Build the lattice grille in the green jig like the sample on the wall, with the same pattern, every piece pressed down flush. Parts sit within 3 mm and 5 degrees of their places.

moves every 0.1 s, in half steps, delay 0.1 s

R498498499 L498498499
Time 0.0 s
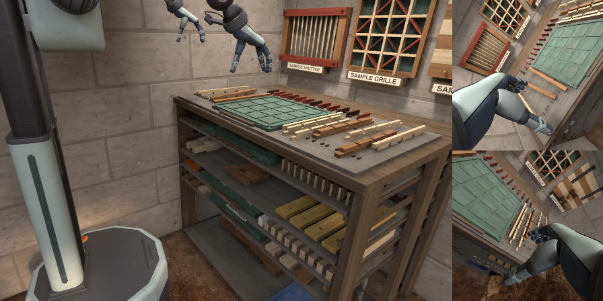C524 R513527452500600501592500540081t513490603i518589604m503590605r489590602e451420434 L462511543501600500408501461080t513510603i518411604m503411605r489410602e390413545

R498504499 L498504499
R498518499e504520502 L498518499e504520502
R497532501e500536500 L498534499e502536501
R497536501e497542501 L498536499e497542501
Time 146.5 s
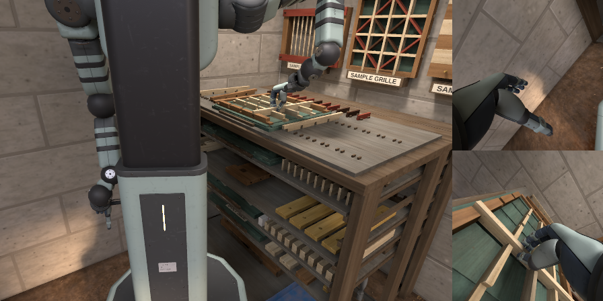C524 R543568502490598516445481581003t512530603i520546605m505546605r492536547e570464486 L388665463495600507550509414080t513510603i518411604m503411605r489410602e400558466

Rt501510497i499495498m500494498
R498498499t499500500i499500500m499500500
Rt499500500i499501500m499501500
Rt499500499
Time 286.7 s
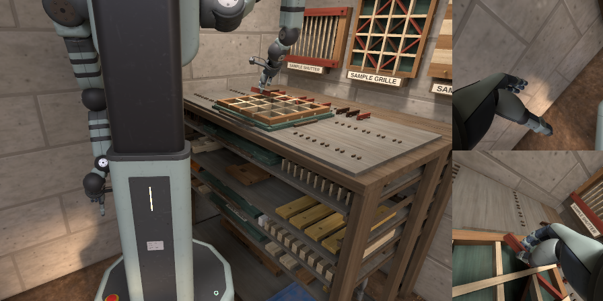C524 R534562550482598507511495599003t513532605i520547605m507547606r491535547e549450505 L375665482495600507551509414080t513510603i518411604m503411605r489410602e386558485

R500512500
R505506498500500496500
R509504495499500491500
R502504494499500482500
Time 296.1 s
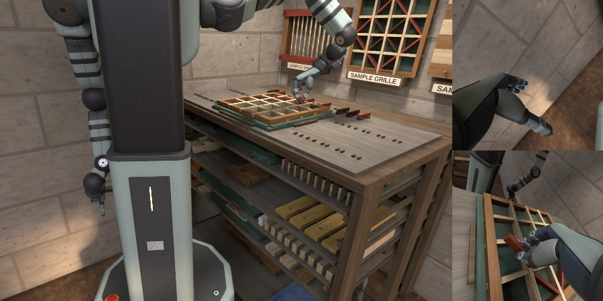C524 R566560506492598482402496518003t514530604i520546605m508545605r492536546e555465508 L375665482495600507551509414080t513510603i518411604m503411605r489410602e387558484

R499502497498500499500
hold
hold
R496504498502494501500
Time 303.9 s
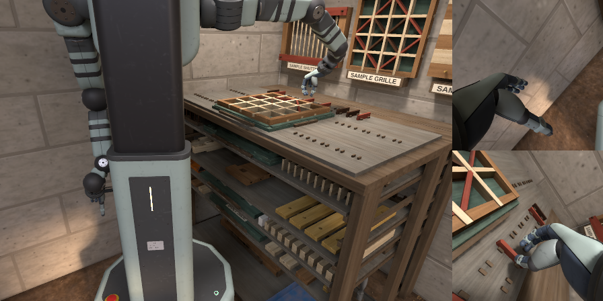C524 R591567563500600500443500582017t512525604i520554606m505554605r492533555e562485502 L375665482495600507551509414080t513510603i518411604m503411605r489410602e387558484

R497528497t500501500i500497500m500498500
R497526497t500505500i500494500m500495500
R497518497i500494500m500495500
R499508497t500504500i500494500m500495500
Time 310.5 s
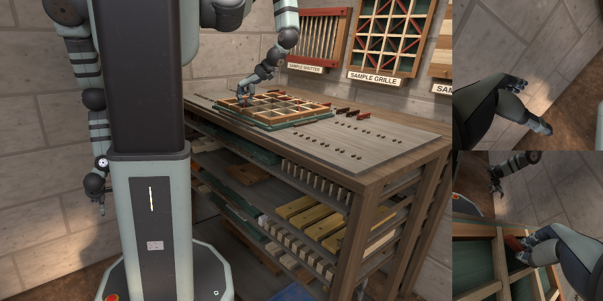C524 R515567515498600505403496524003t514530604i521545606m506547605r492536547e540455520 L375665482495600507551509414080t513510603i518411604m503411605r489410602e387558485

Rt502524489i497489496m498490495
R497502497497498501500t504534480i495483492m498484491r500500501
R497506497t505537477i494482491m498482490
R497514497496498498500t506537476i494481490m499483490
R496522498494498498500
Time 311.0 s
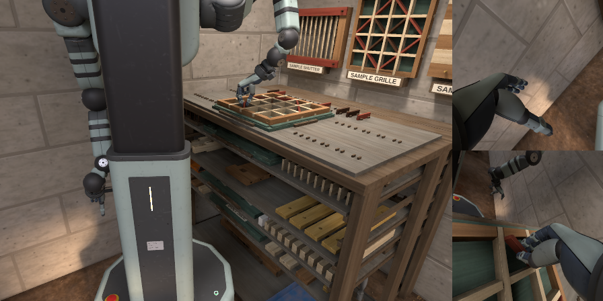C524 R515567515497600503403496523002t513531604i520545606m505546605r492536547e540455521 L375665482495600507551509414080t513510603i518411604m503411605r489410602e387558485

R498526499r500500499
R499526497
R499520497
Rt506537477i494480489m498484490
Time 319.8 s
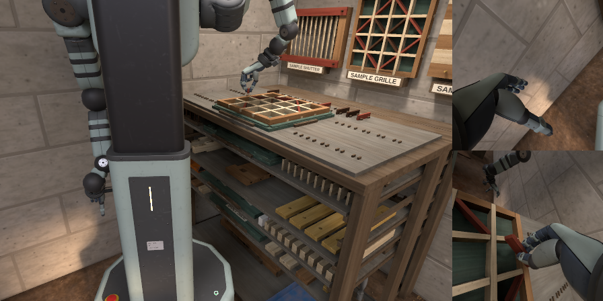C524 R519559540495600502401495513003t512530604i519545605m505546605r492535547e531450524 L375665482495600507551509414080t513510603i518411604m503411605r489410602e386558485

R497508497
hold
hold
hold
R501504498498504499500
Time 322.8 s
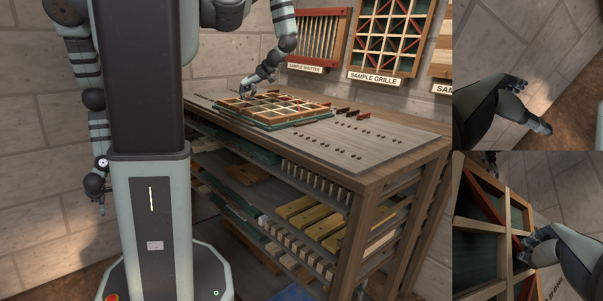C524 R519570540500598521402496518002t512531604i520544605m505545604r491536547e536459526 L375665482495600507551509414080t513510603i518411604m503411605r489410602e387558485

hold
hold
R500506496
R500500496t505530485i496485493m499487493
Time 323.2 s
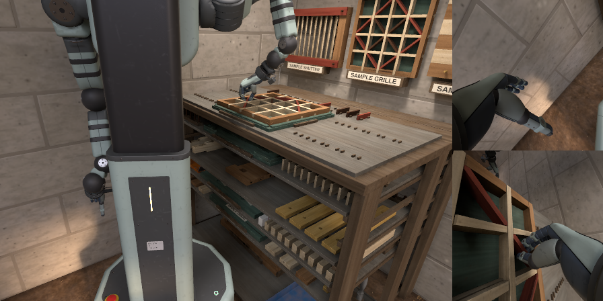C524 R519571540500598521402496518001t512530604i520544605m505545604r491536547e537459526 L375665482495600507551509414080t513510603i518411604m503411605r489410602e387558485

R500500496t501511496i499495498m500495498
Rt500499500i499500500m501500500
Ri499500500m501500500
Ri499501500m500501500
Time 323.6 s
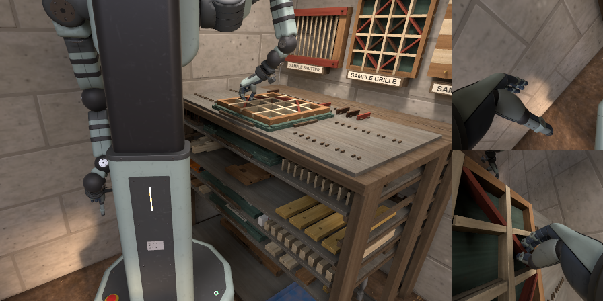C524 R519570540500598521402496518004t512529604i520545605m506545604r491536547e536459526 L375665482495600507551508414080t513510603i518411604m503411605r489410602e386558485

Rt500500499
Rt500498499i500503499m500503499
Rt500495500i500508499m500506499r500499502
Rt501496500i500509499m499507500r500499504
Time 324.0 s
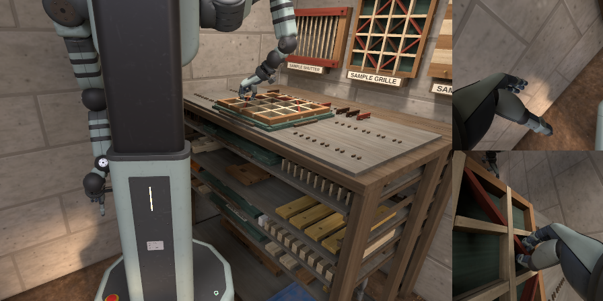C524 R519571540500598520402496518009t511527604i520547605m506548604r491536547e536459526 L375665482495600507551509414080t513510603i518411604m503411605r489410602e386558485

Rt501499500i500505500m499504501r500499504
R498496499t501501500i500502501r501499505
R498488499m500500501r501499504
R499476497t500501501r500499503
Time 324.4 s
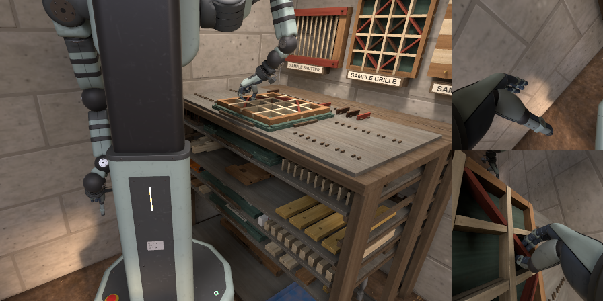C524 R519570540500598520402496518017t512525604i520554605m505553605r492534553e537459526 L375665482495600507551509414080t513510603i518411604m503411605r489410602e386558485

R499460497r500500502
R501450503500502500500i500499500r500500501
R513452527501510498500
R526462552501518498500
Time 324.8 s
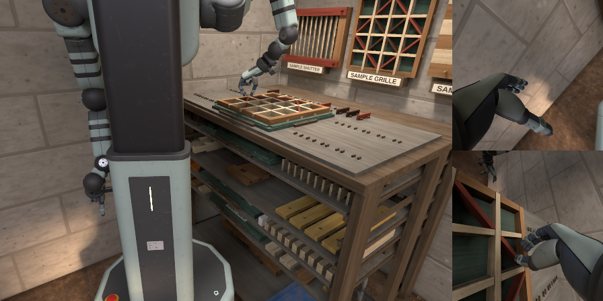C524 R520562541501598520402497520016t512525605i520554605m505553605r492534555e534452524 L375665482495600507551509414080t513510603i518411604m503411605r489410602e386558485

R539476572500522500500
R546490584500526500500
R548496589501528498500
R546498588501528498500
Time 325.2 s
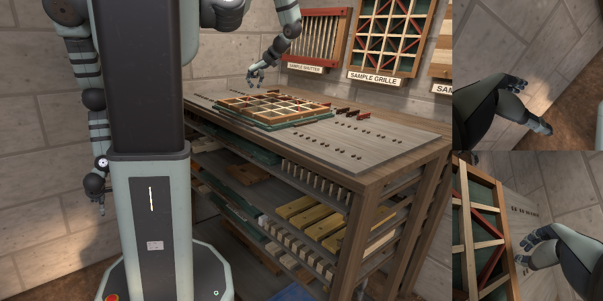C524 R529557558505598519407497537015t512525605i520553605m505553605r492534555e534450521 L375665482495600507551509414080t513510603i518411604m503411605r489410602e386558485

R544498587501528498500
R544498587501528498500
R546498588501530498500
R546500588501530498500
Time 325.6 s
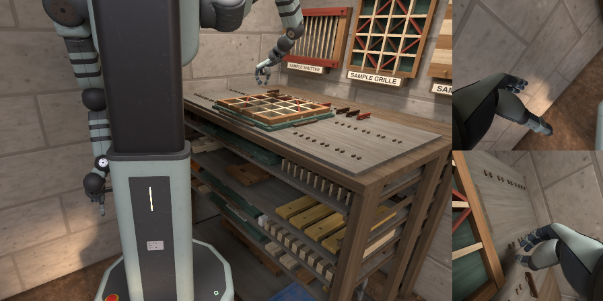C524 R540557578510598517417498556015t512525605i520553605m505553605r492534555e537455523 L375665482495600507551509414080t513510603i518411604m503411605r489410602e386558485

R544500587501528498500
R544502587499528497500
R541506584499526497500
R536512575501522498500
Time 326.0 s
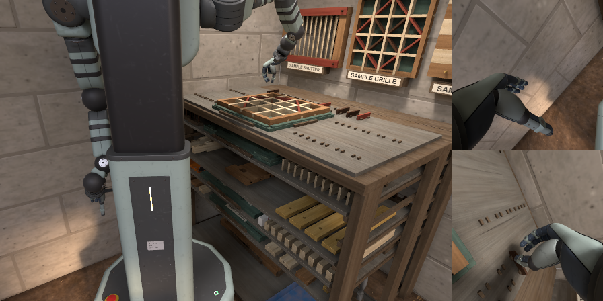C524 R551558598514598514432500573015t512525605i520553605m505553605r492534555e539465527 L375665482495600507551509414080t513510603i518411604m503411605r489410602e386558485

R528522557501518498500
R520528541501514498500
R510526523
R503522508503502499500
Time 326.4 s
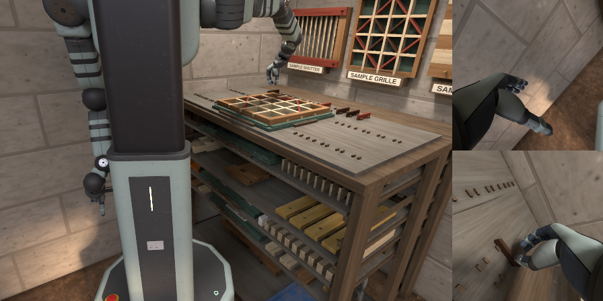C524 R558563609517598511442501581015t512525605i520553605m505553605r492534555e539480531 L375665482495600507551509414080t513510603i518411604m503411605r489410602e386558485

hold
R497500497
R497498497
hold
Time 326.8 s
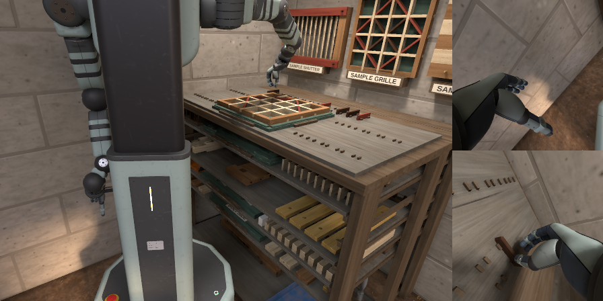C524 R558566610517598512442500581015t512525605i520553605m505553605r492534555e539485531 L375665482495600507551509414080t513510603i518411604m503411605r489410602e386558485

hold
R499504497
R499512497
R497522497501502498500
R497528497t500502500i500498500m500498500
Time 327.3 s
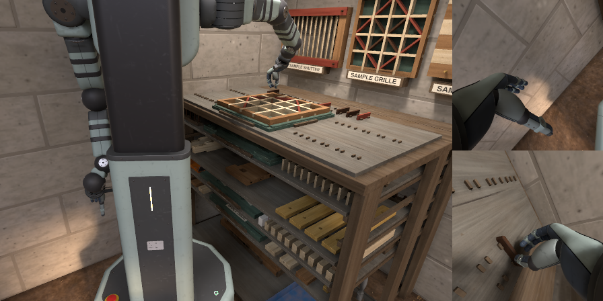C524 R558567610517598512442500581015t512525605i520553605m505553605r492534555e539486531 L375665482495600507551509414080t513510603i518411604m503411605r489410602e386558485

R497524497t500506500i500495500m500495500
R499518497
R499508497t500506500i500495500m500495500
Ri500495500m500495500
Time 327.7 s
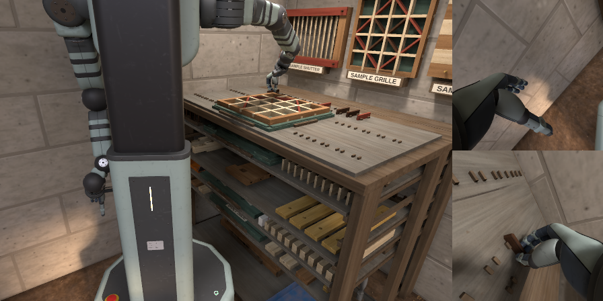C524 R558573610518598512443500582008t512529605i520550605m505550605r492534555e538491532 L375665482495600507551509414080t513510603i518411604m503411605r489410602e386558485

Rt500500499m500499500
R497498497t501509497i499497499m500497498
Rt502518493i499495497m500494496r500500498
Rt503523491i498492496m499492495
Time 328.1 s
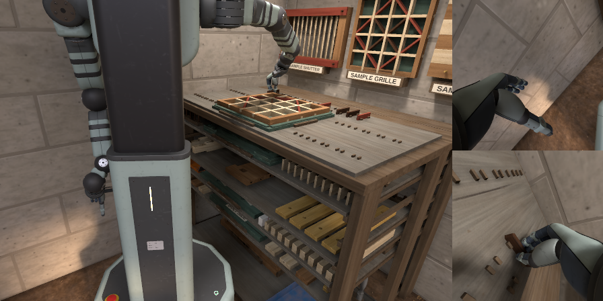C524 R558573610518598512443500582005t512530605i520547606m505548606r492534555e538492532 L375665482495600507551509414080t513510603i518411604m503411605r489410602e386558485

R497496497i498491496r500500498
R497486497t502520492m499491496r500500498
R497476497r500500498
R499462497r500500498
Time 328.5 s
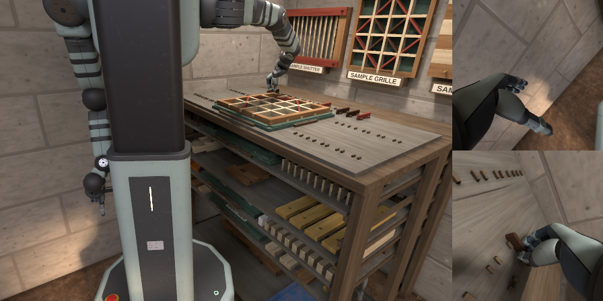C524 R558573610518598512443500582003t512532604i519547605m504548605r492534553e539491532 L375665482495600507551509414080t513510603i518411604m503411605r489410602e386558485

R499450497
R497446497r500500498
R498448495
R500460496
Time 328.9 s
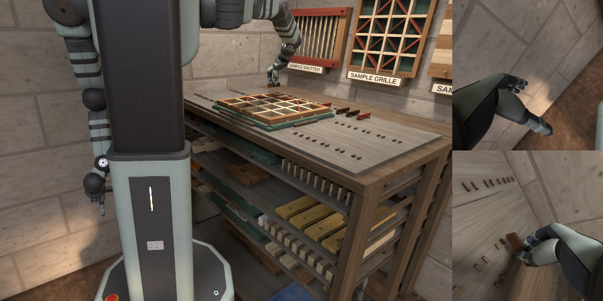C524 R558563610518598512443500582003t512532604i519548605m504548605r492534550e539482531 L375665482495600507551509414080t513510603i518411604m503411605r489410602e386558485

R499472497i499490496r500501498
hold
R498494499
hold
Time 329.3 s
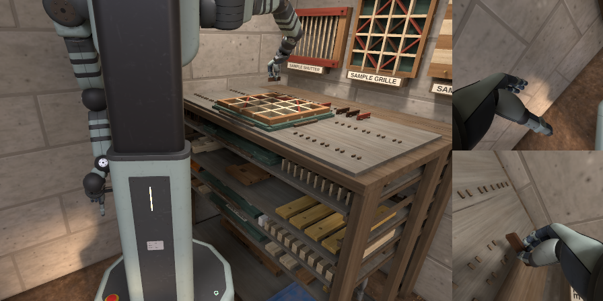C524 R558558610518598512442500582003t512532604i520547605m504548605r492535548e539477531 L375665482495600507551509414080t513510603i518411604m503411605r489410602e386558485

Rr500501499
hold
B495496498
B486490494
B476483489
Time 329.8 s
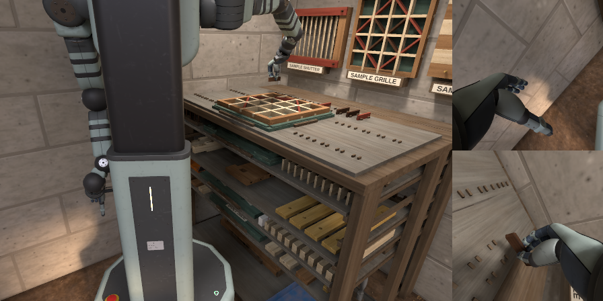C524 R559558609518598512443501582003t512532604i521547605m504548605r492536547e539477530 L375666482495600507551508414080t513510603i518411604m503411605r489410602e387558484

B466477485
R505496489 B459471482
B454468480
B450466478
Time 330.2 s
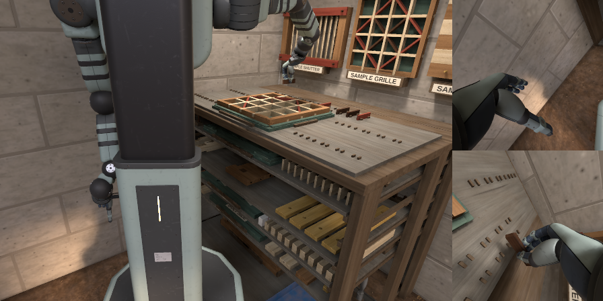C524 R577557591518598511446500584003t512532604i521547605m504548605r492536547e554476512 L388665472496600507547508412080t513510603i518411604m503411605r489410602e400558473

B448465478
B449464478
B452466479
B456470480
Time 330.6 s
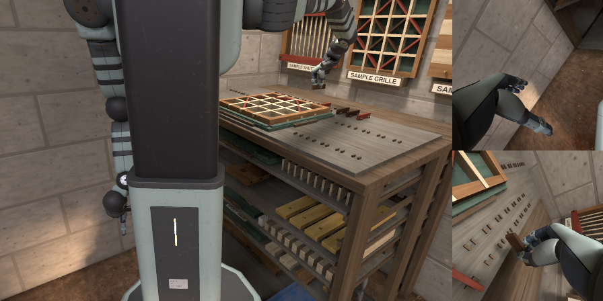C524 R604557560519598510452500588003t512532604i521547605m504548605r492536547e575476484 L407665454496600508541509409080t513510603i518411604m503411605r489410602e419558455

B462474483
B470479487
B479485491
B489493495
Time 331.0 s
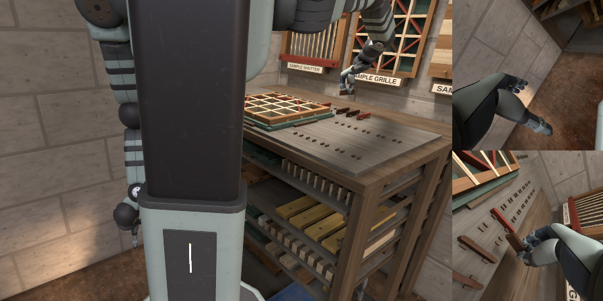C524 R623557535519598509457500590003t512532604i521547605m504548605r492536547e590476461 L421665440496600508536509407080t513510603i518411604m503411605r489410602e433558441

hold
Rt503519492i497489496m500490495
hold
hold
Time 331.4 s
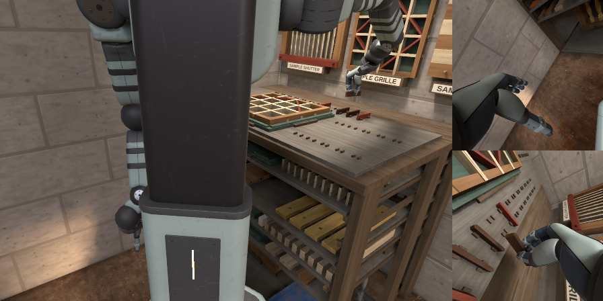C524 R625557532520598509458500591003t512532604i520547605m504548605r492536547e592476457 L423665438497600508535508407080t513510603i518411604m503411605r489410602e435558438

hold
hold
hold
hold
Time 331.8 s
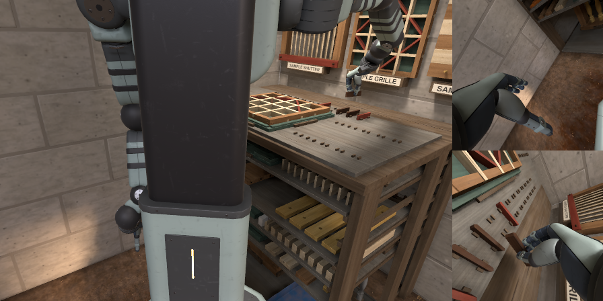C524 R626557531519598509458500591003t512532604i520547606m505548605r492536547e593476457 L423665438496600508535509407080t513510603i518411604m503411605r489410602e435558438

R496498498
hold
hold
hold
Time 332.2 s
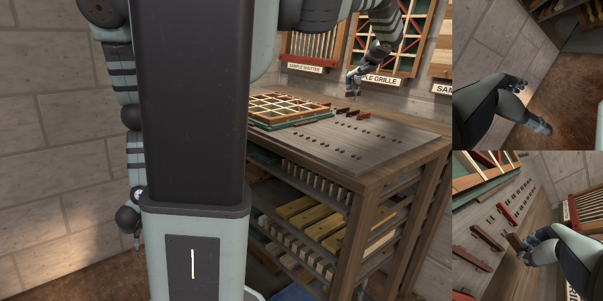C524 R626558531519598509458500591003t512532604i520547606m505548605r492536547e593476457 L423665438497600508535509407080t513510603i518411604m503411605r489410602e435558438

hold
R490496498500502500500
R480496496500504500500
R462496493499506502500
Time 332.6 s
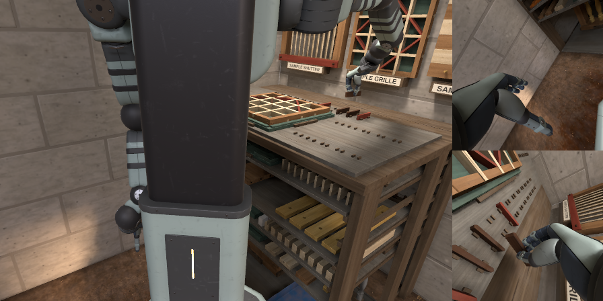C524 R625557531519598509458500591003t512532604i520547606m505548605r492536547e592476457 L423665438497600508535509407080t513510603i518411604m503411605r489410602e435558438

R447496491500508504500
R430496491500512504500
R416496489498516504500
R401496488498518504500
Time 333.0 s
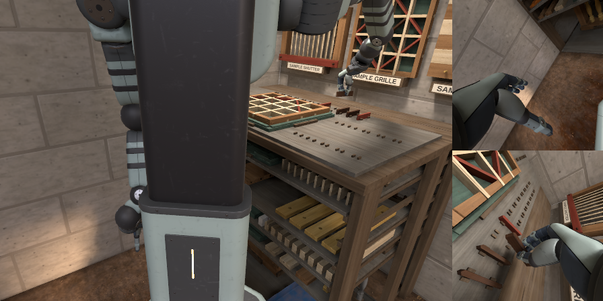C524 R614557531517598508464499593003t512532604i520547606m505548605r492536547e588466459 L423665438497600508535509407080t513510603i518411604m503411605r489410602e435558438

R395498487500518506500
R395498487500518506500
R395498487500518506500
R394498489500520506500
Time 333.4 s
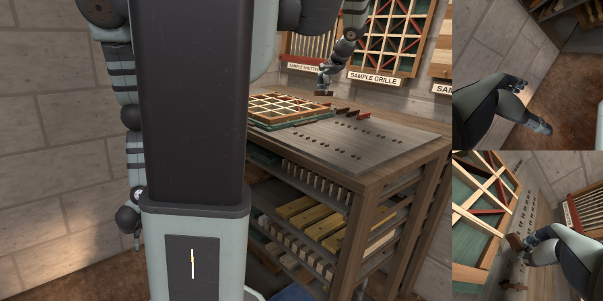C524 R592557529514599505477498597003t512532604i520547606m505547605r492536547e577455461 L423665438497600508535509407080t513510603i518411604m503411605r489410602e435558438

R394498489500520506500
R392500488501518507500
R394498489501518507500
R394498489501518507500
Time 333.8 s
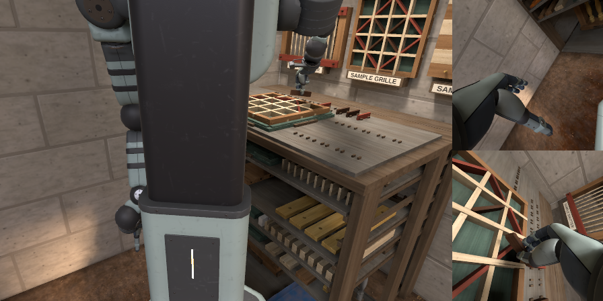C524 R568557527509600504492497600003t512532604i520547606m505547605r492536547e565449465 L423665438497600508535509407080t513510603i518411604m503411605r489410602e435558438

R397500488502518505500e436494515
R403500488502518505500
R411502490502516505500
R426506491502514505500
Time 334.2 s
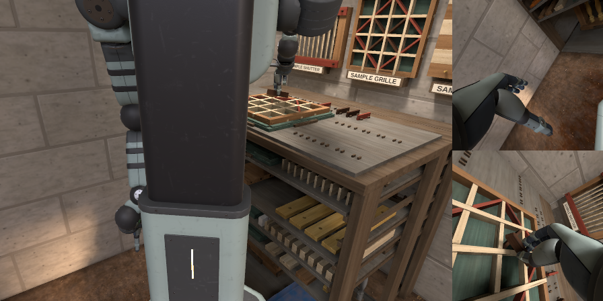C524 R545557525505600504506496600003t512532604i520547606m505547605r492536547e550447468 L423665438497600508535508407080t513510603i518411604m503411605r489410602e435558438

R444510494501510503500i497488494m500491495
R468512498501506503500
R488514497
R499510497i499489495m500492496
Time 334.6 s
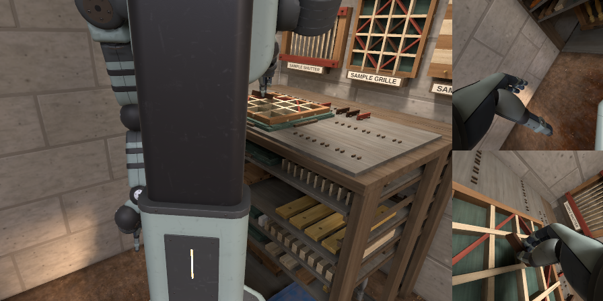C524 R532560524502600505514495599003t512532604i518547605m505547605r492536547e540449470 L423665438497600508535508407080t513510603i518411604m503411605r489410602e435558438

hold
hold
hold
hold
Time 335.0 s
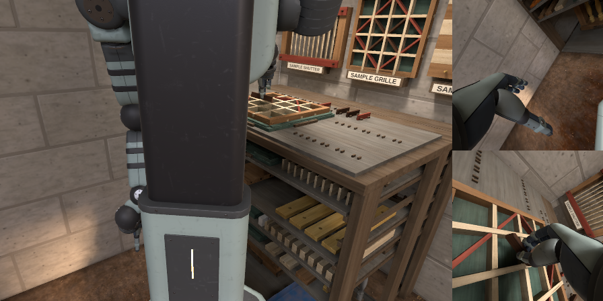C524 R531561524502600505514495599003t512532604i520547605m506547605r492536547e540450471 L423665438497600508535509407080t513510603i518411604m503411605r489410602e435558438

hold
R503500499
hold
hold
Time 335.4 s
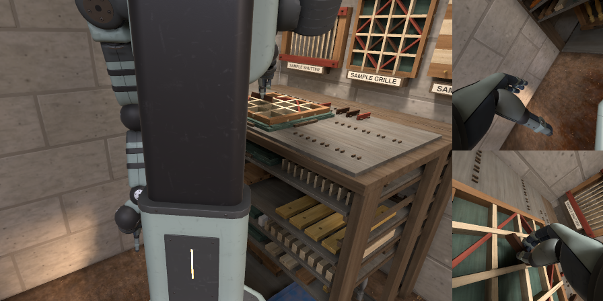C524 R532561524502600505514495599003t512532604i520547605m506547605r492536547e540450471 L423665438497600508535509407080t513510603i518411604m503411605r489410602e435558438

hold
R488504502501500498500
R478510506503500497500
R483512504
R496512500
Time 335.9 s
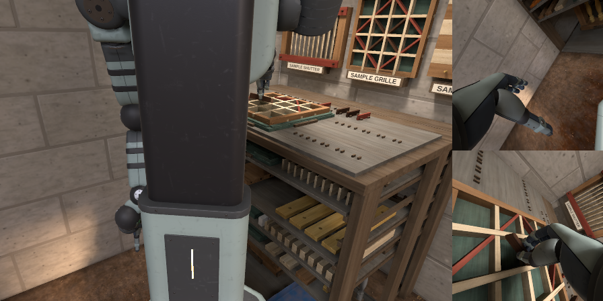C524 R529562525503600506514494599003t512532604i520547605m506547605r492536547e537452472 L423665438497600508535509407080t513510603i518411604m503411605r489410602e435558438

R508508497500500496500
R515504495499500491500
R508504497499500482500
R500504500497502475500
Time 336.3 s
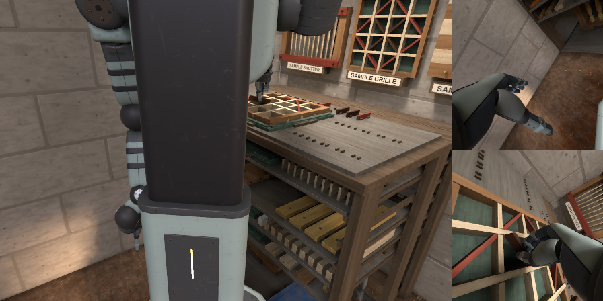C524 R530565525506600506514494599003t513532605i520547605m506547605r492536547e536454473 L423665438497600508535509407080t513510603i518411604m503411605r489410602e435558438

R497504503496504477500e462518504
R498504504495506485500
R500502504496508490500e491516507
R500500504497506490500
